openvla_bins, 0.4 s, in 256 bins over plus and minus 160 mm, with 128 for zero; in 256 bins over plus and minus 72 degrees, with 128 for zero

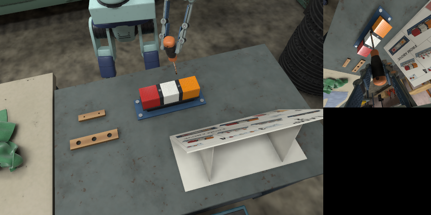R 30 -185 623, -14 86 49, 91 30 -27, 32. Camera 720, -4 -50 -86

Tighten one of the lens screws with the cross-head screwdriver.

101 140 110 110 113 122 0
